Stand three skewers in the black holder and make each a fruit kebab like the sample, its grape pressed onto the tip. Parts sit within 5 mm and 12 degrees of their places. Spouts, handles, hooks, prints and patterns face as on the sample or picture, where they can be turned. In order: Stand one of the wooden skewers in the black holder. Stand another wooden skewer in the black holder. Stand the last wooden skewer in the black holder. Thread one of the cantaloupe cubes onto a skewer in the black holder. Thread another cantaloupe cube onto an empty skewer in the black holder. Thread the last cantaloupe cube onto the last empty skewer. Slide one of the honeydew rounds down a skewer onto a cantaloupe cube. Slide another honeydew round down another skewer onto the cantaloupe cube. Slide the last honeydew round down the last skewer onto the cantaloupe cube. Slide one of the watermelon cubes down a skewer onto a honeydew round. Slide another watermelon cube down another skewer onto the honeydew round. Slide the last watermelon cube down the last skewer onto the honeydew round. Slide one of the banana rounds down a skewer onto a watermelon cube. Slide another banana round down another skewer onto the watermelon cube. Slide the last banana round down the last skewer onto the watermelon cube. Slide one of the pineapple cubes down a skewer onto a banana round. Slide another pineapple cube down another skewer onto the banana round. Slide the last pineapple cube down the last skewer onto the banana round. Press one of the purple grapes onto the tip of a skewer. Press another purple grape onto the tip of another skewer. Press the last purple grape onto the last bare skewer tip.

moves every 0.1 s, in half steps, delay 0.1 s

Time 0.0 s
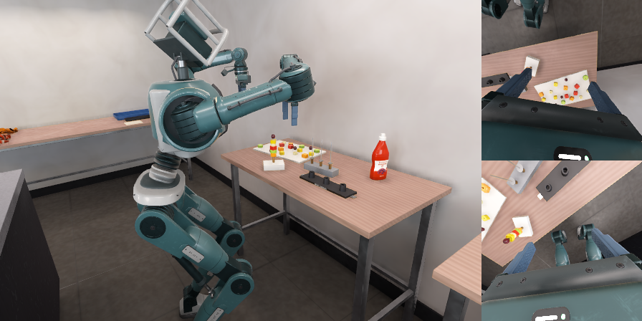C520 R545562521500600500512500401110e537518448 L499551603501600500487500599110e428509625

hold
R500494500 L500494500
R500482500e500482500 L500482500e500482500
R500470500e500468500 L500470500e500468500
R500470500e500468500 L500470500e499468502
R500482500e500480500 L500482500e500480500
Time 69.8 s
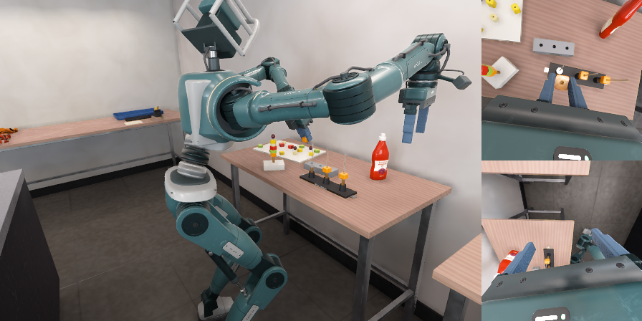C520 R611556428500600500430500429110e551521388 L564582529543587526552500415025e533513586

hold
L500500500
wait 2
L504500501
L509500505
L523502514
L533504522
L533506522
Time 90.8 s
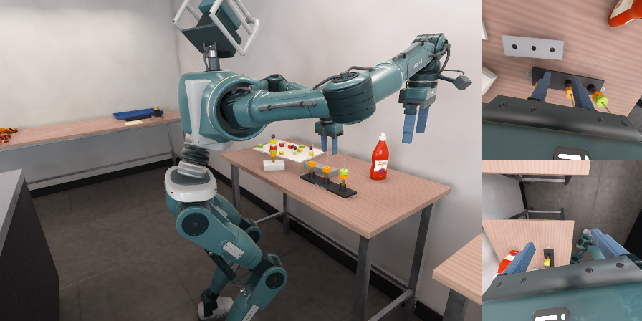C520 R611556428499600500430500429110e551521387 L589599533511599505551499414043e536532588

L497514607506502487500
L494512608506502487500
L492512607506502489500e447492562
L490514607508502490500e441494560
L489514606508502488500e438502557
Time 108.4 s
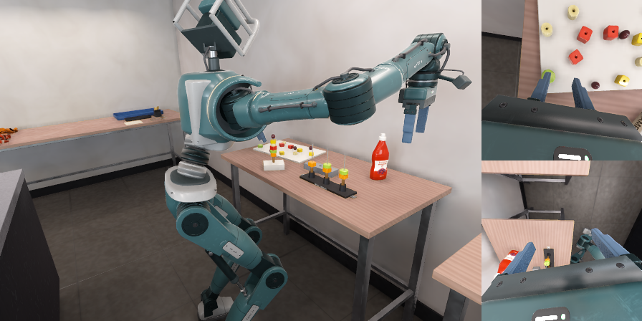C520 R611556428500600500430500429110e551522388 L525615646538590519545499411042e437533625

L495510515
L499504504
hold
L500500500
hold
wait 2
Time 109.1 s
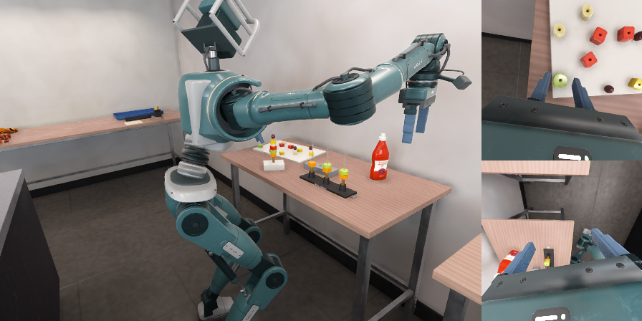C520 R611556428499600500430500429110e551522388 L523618651539590519545499411042e437533625

L500504500
L500512500
L500522500
L500528500
L499524502
L500516500
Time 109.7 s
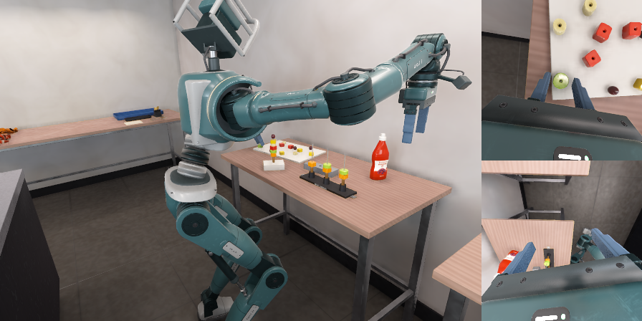C520 R611556428500600500430500429110e551522388 L523622651539590519545499411042e439534625

hold
hold
hold
L499500502500500500497
L499500502500500500496
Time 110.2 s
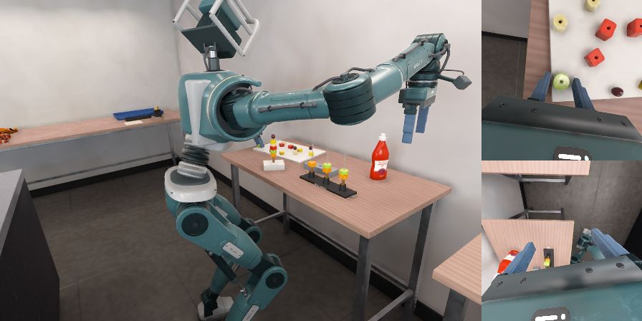C520 R611556428500600500430500429110e551522388 L523624651539590519545499411042e440534626

L500500500
L500500500500500500497
hold
L500500500500500500497
hold
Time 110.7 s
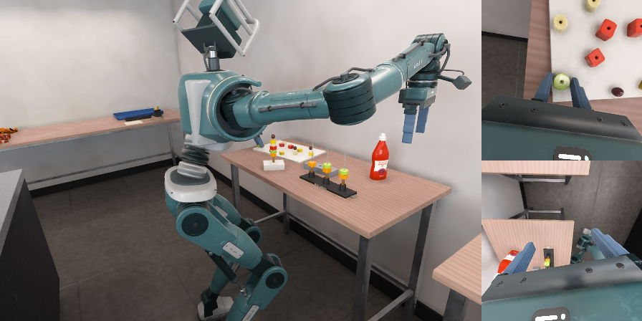C520 R611556428500600500430500429110e551522388 L523624651539590519545499411035e440534626

L500500500500500500497
hold
hold
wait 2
L500494500
L500488500
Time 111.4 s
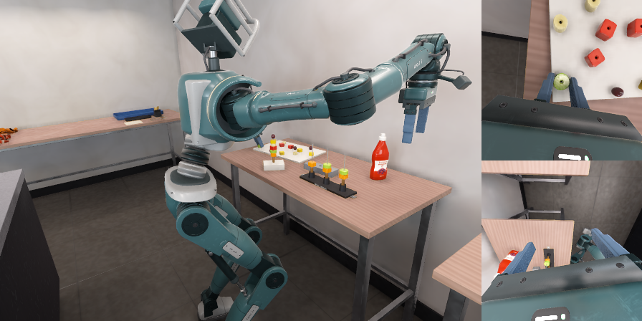C520 R611556428500600500430500429110e551522388 L523624651539590519545499411030e440534626

L502482494
L506474487
L515468469
L524466449
L534460431500498500500
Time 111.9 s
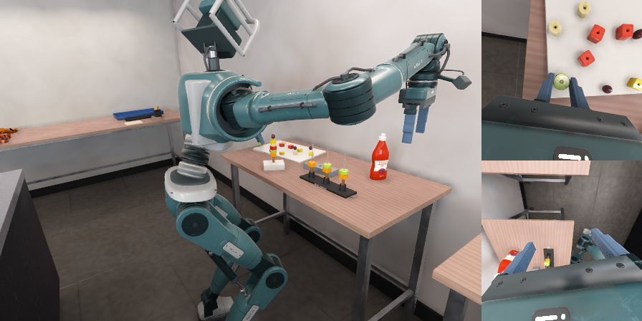C520 R611556428500600500430500429110e551522388 L525618648539590519545499411030e438533625

L541456419
L545456414500498500500
L543456411500498500500
L543458411500498500500
L543460411500498500500
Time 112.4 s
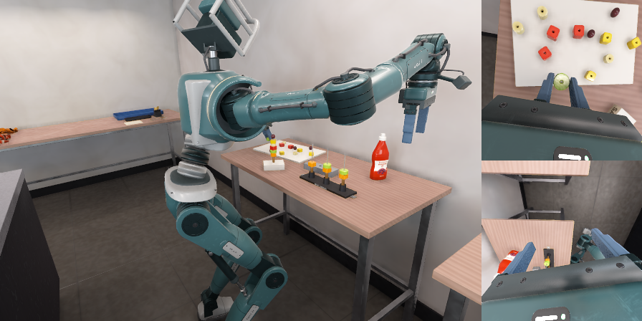C520 R611556428499600500430500429110e551522388 L536606626538590520547499412030e444534627

L543460411500498500500
L542462409500498500500e583502512
L543464407500498500500e595496507
L543468407498498499500e602494499
L537476405498498499500
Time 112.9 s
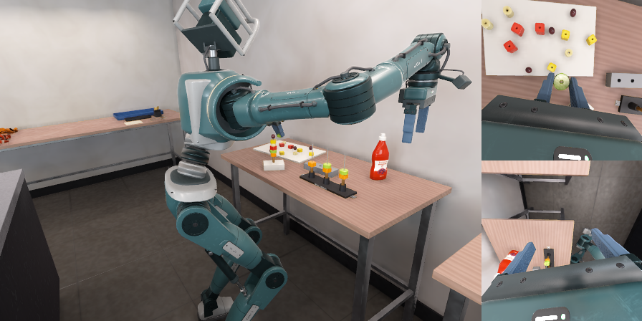C520 R611556428500600500430500429110e551522387 L548596601538590521549500413030e465535630

L532480401500498500500
L527482397500498500500
L523482396500496500500
L521482397e612492452
L519480397498498499500e607486442
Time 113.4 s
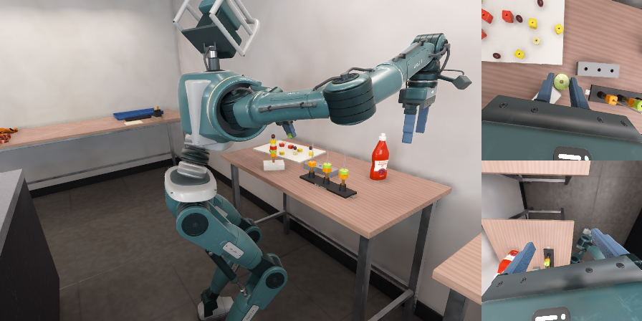C520 R611556428500600500430500429110e551522388 L557590573537590522551500414030e496535624

L515480395
L515480395
L515482397499498502500
L513484401
L511488415e558490425
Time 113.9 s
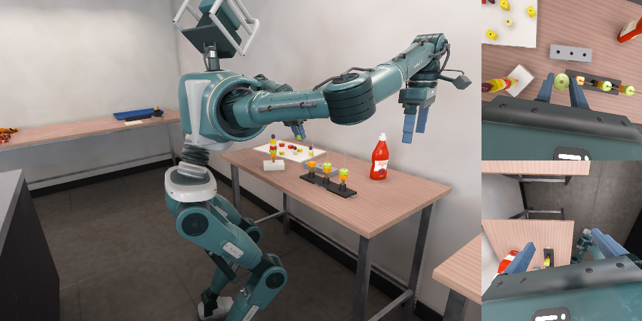C520 R611556428500600500430500429110e551522388 L561584544536591522552499415030e523533605

L510492434
L507496460
L505498480
hold
hold
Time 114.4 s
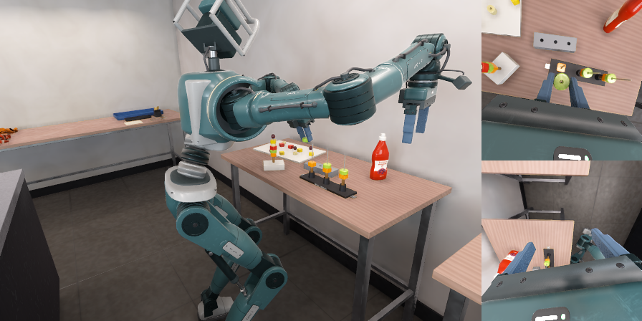C520 R611556428500600500430500429110e551522388 L564582529536591522553499415030e534532591

hold
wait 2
L504500501
L509500505
L520500515
L531502521
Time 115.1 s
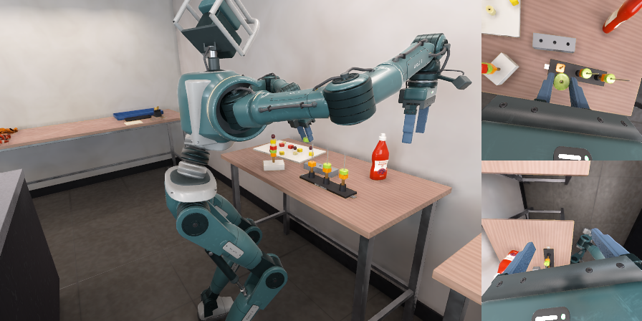C520 R611556428500600500430500429110e551522388 L565582529536591521552499415030e533532592

L531508519
L522512516
L512514508
L504516501
L500518500
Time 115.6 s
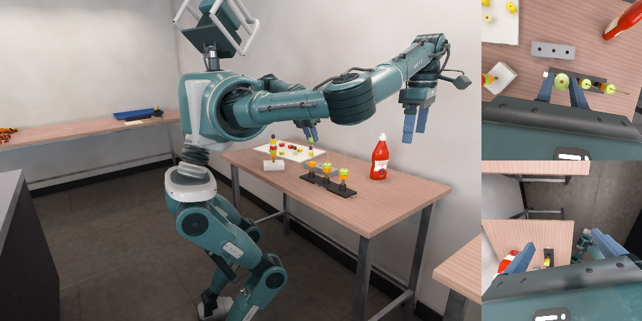C520 R611556428500600500430500429110e551522388 L571585534536591521553499415030e532533594

L500518500
L500514500
L500512500
hold
hold
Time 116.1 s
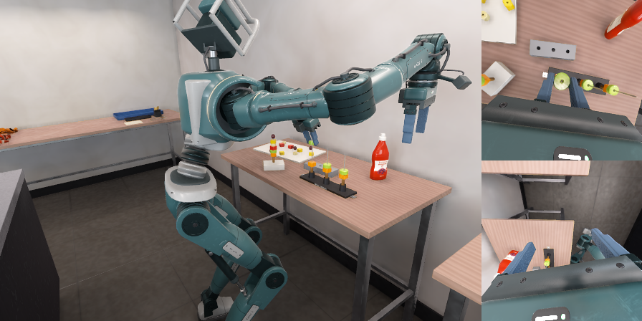C520 R611556428500600500430500429110e551522388 L571588534536591521553499415030e532535594

L500502500500498500513
hold
L500500500
hold
L500498500499502502500
L500498500499502504500
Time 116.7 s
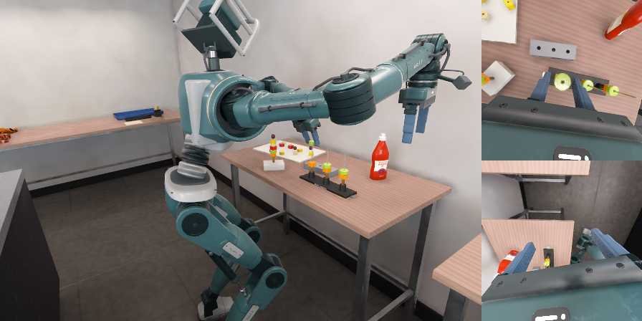C520 R611556428499600500430500429110e551522388 L571588534536591522553499415043e532535594

L500496500495500509500
L500494500491498514500
L500492500490500518500
L500492500489500519500
L498494499487500519500
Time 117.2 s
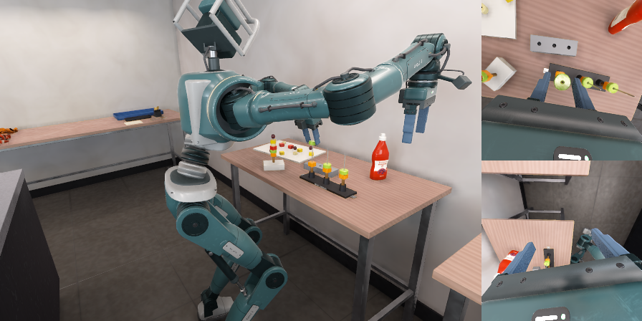C520 R611556428500600500430500429110e551522388 L571587534527595516553499415043e531535595

L498494499487500519500
L500494500489500519500
L500494500489500519500
L500496500490500518500
L500498500490500516500
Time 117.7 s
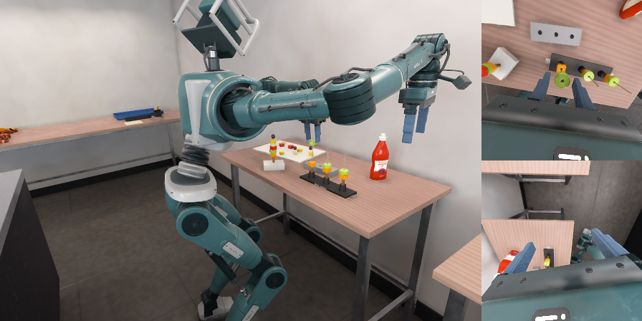C520 R611556428500600500430500429110e551522388 L571585534509600504553499415043e530536597

L500500500494500511500
L500500500496500505500
hold
hold
L500502500500500500470
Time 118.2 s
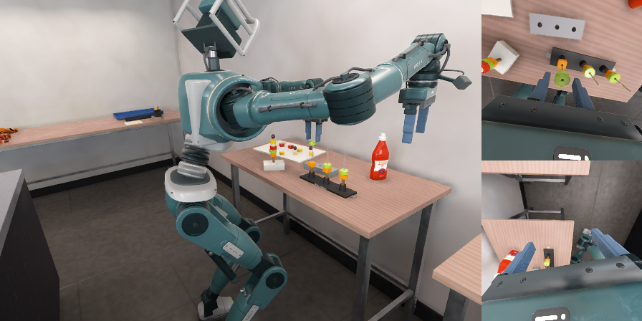C520 R611556428500600500430500429110e551522388 L571585534500600499553499415043e530537597

hold
L500500500
hold
hold
hold
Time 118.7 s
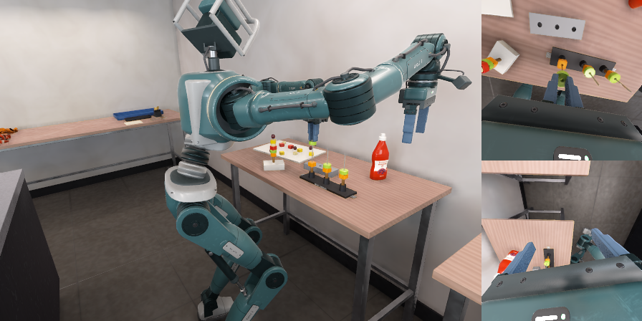C520 R611556428500600500430500429110e551522388 L571585534500600499553499415013e530538597

L500502500
L500506500
L500514500
L499522502
L499542502
L499564502
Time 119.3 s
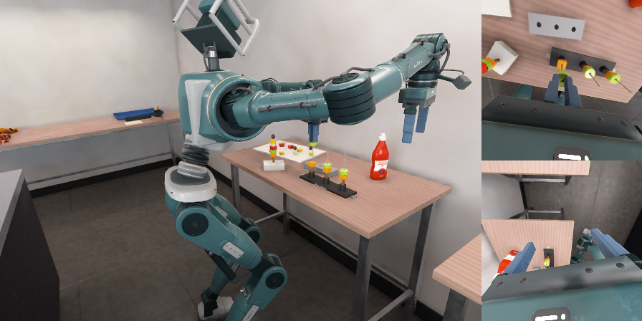C520 R610556428500600500430500429110e551522388 L571586534501600498553498415013e530538597

L499576502
L499578502
L497572501
L497558501
L499542502
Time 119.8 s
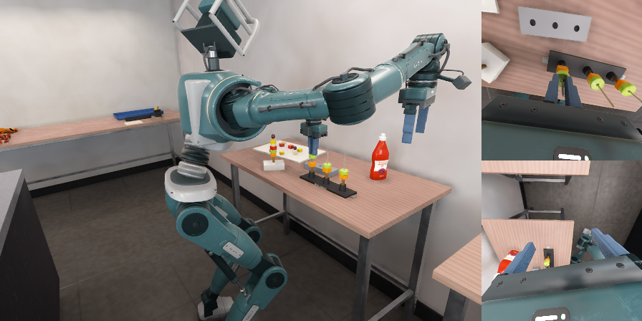C520 R610556428500600500430500429110e551522388 L572601534501600498553498415013e529546597

L499530502
L499522502
hold
hold
L497508501
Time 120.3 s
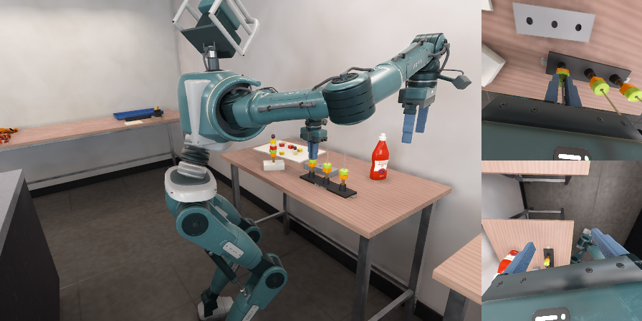C520 R610556428500600500430500429110e551522388 L572605533501600498553498415013e529548596

L498496499
L496492499
L491490495
L481486489
L471480486
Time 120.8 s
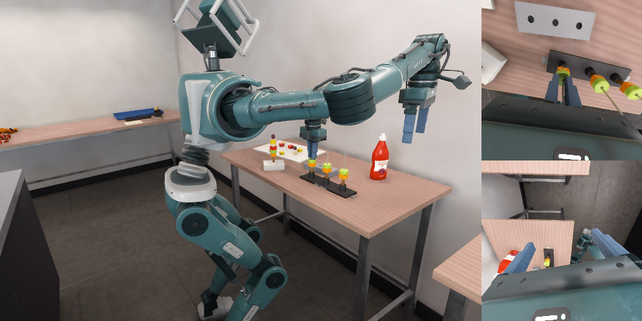C520 R611556428499600500430500429110e551522388 L570604533500600499553499415013e529547596

L467476493
L463474510503500499525e488480521
L464476543503502497500
L467482571504504495500
L477492591505504493500
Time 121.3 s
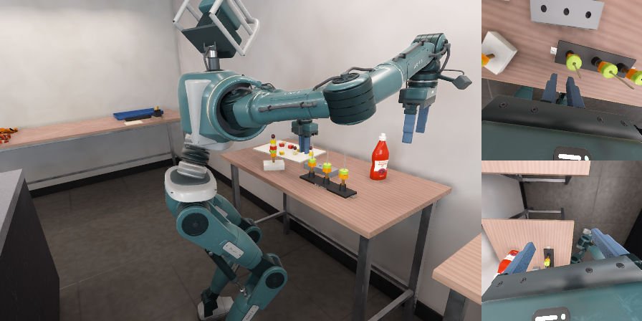C520 R611556428499600500430500429110e551522388 L561597535502600500552499415024e526543602

L487500599505506491500
L494508602506506489500
L498512603506506489500
L502514604506506487500
L503516602508508488500
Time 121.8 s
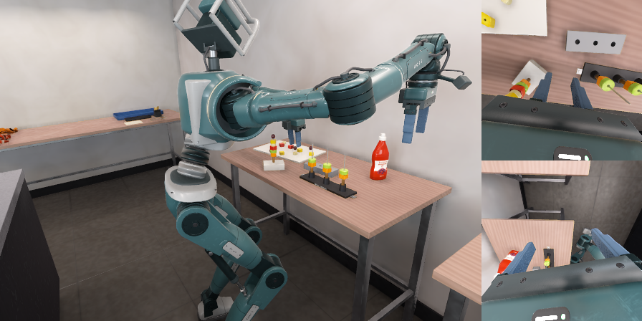C520 R611556428499600500430500429110e551522387 L558598562512599505548498412038e505541619

L501518602509508486500
L499520601507508486500
L497522601507508486500
L497524601508506484500e421488519
L497524601508506484500
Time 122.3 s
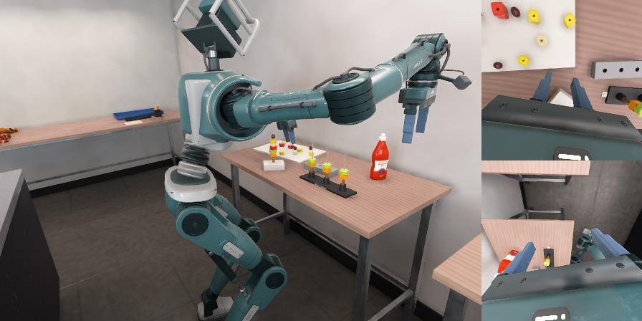C520 R611556428500600500430500429110e551522387 L557603591525596510541499409038e483541628

L497520601505508485500
L497522601505508487500
L497522601505506487500
L497524601505506487500
L497524601505506487500
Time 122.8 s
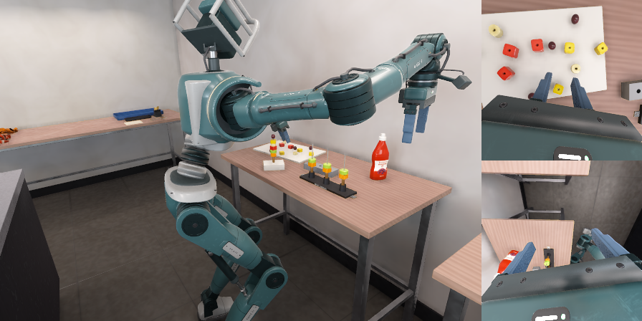C520 R611556428500600500430500429110e551522388 L556609619539591514535499406038e465539630

L498524599504504489500
L498524592503504492500
L497522575502504494500
L499518559
L498514535503500499500
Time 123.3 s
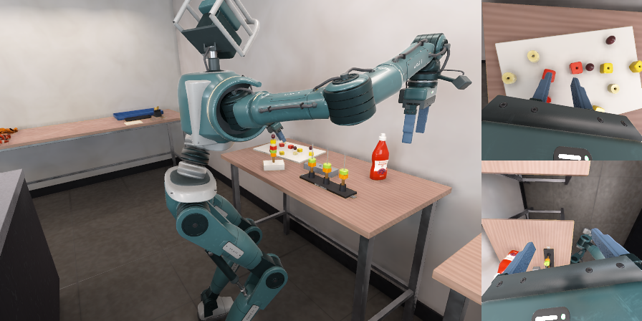C520 R611556428500600500430500429110e551522388 L555615644548586514530499405038e459539630

L501508515
L501504504
hold
hold
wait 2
L500502500
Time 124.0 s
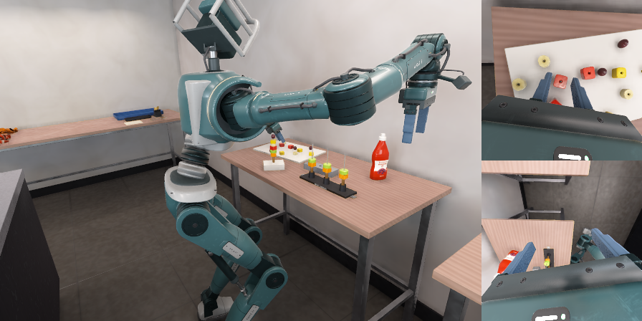C520 R611556428499600500430500429110e551522388 L555618650549586515530500405038e460540630

L500504500500502500500
L500508500500506500500
L500512500500508500500
L500520500500506500500
L500524500
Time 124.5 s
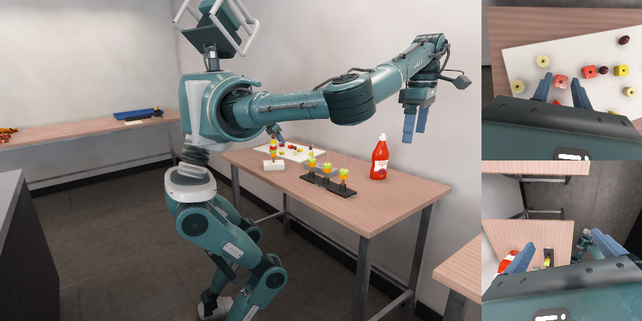C520 R611556428500600500430500429110e551522388 L555620650549586513526500404038e461541630

L500520500
L500512500
hold
hold
L500500500500500500497
hold
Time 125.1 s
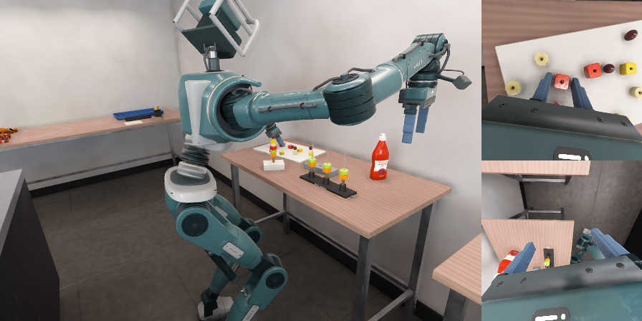C520 R611556428500600500430500429110e551522388 L555624650550586513526500403038e462542630

L500500500500500500496
hold
L500500500500500500497
hold
L500500500500500500497
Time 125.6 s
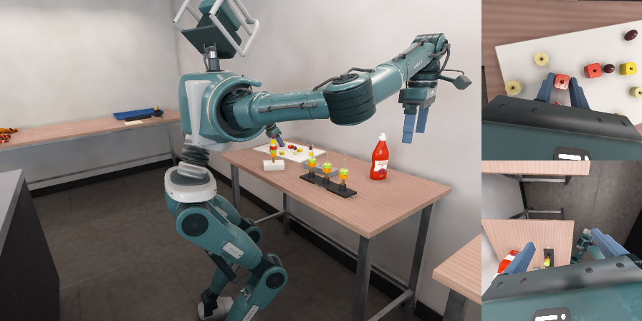C520 R611556428500600500430500429110e551522388 L555624650550586513526500403031e462542630

hold
L500500500500500500497
hold
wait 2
L500494500
L501490498
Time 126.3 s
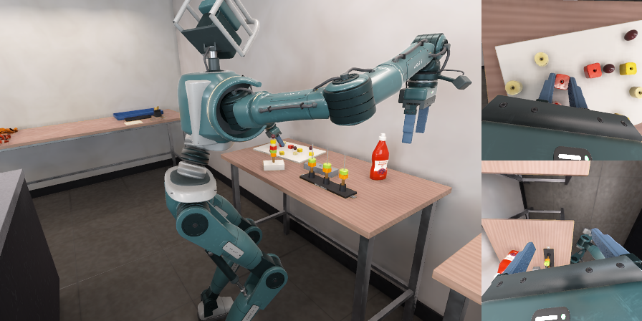C520 R611556428500600500430500429110e551522388 L555624650550586513526500403026e462542630

L502482494
L502478488
L506474470
L511474449
L515470425500498500500e506488502
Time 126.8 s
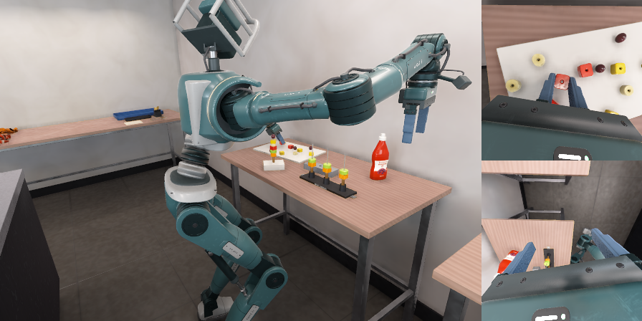C520 R611556428500600500430500429110e551522388 L556619646550586513526500403026e461541630

L518468411500496500500e513494500
L523466404500496500500e521500501
L521470403499496502500
L521468402500494500500
L521468402498494499500
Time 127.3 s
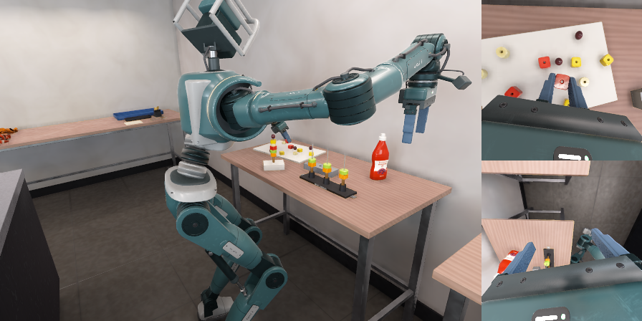C520 R611556428499600500430500429110e551522388 L561610622549586514529500404026e465540630

L521468402498494499500
L521470402500494500500
L521470402500494500500e574506488
L521470402500492500500e585502481
L521470402499492502500
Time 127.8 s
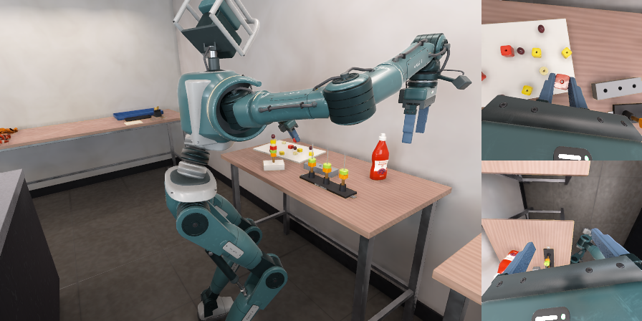C520 R611556428500600500430500429110e551522388 L567601595548586517534499406026e481542628

L521470402499494502500
L521470402498494499500
L521472403498494499500
L520474412500494500500e587496445
L518474417500494500500e578490445
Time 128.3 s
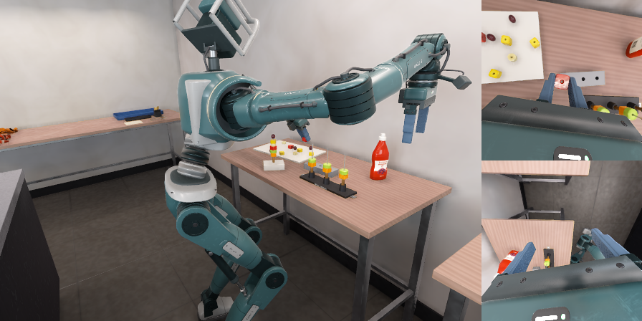C520 R611556428500600500430500429110e551522388 L573593568546586520541499409026e506544619

L517474415500494500500
L519474409500494500500
L519476403500494500500
L518478400500494500500
L516480400500494500500
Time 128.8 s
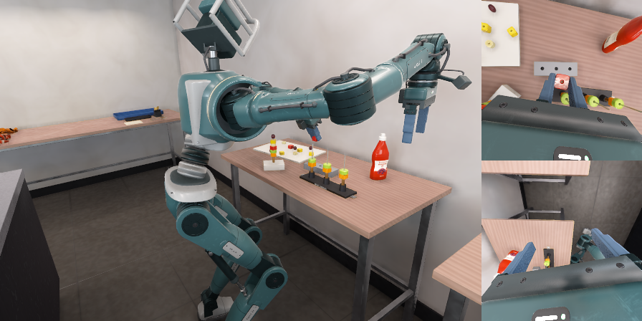C520 R611556428500600500430500429110e551522388 L579586543545587523546499411026e527542600

L516482398498494499500e552476404
L515488397498496499500e545464401
L513492396500496500500e535476398
Re500500500 L512494398500496500500e527490397
L511498402
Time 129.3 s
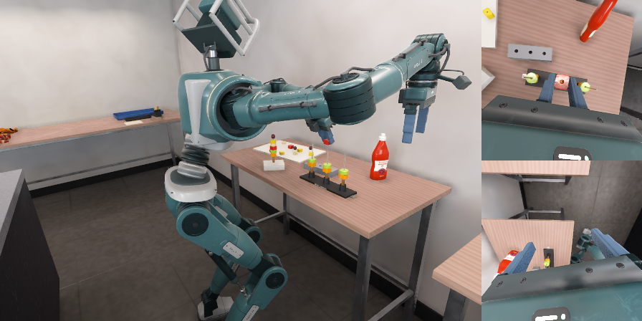C520 R611556428499600500430500429110e551521387 L583582514543587525551500414026e541537573

L509500419498498499500
L507498437
L505500461
L505502480
L502500494
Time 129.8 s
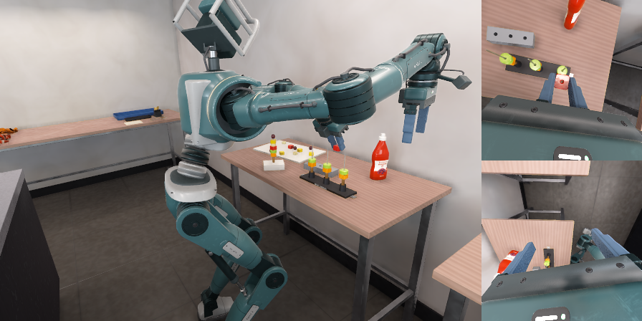C520 R611556428500600500430500429110e551522388 L585582494542587525553499415026e544536553

hold
hold
hold
hold
L504500501
L509500505
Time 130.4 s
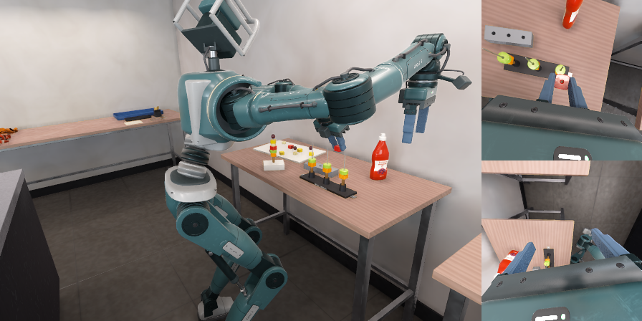C520 R611556428500600500430500429110e551522388 L586582494542587525553499415026e544536553

L523502514
L533504522
L531508521
L523510514
L513514506
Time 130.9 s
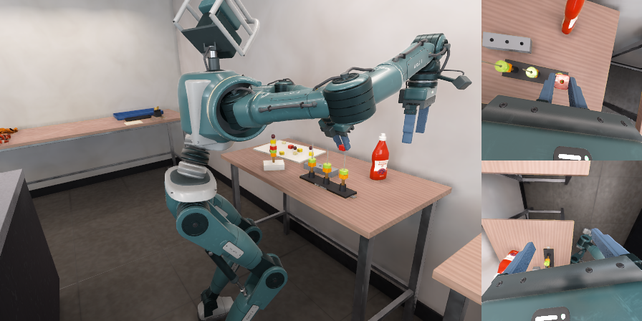C520 R611556428499600500430500429110e551522388 L591583497542587525553499415026e544536555

L504518501
L500518500
L500516500
L500514500
L498510499
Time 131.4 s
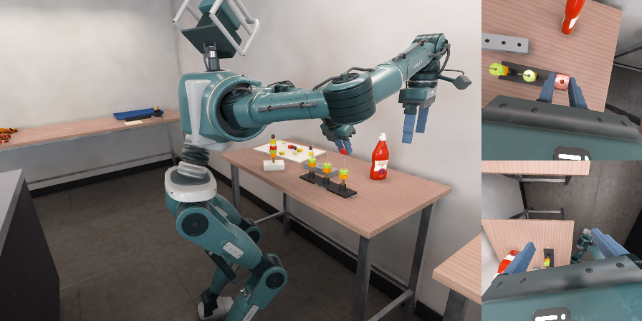C520 R611556428500600500430500429110e551522388 L593587498542587525553499415026e544538555

hold
hold
hold
L502506501
L502514501
L500534500
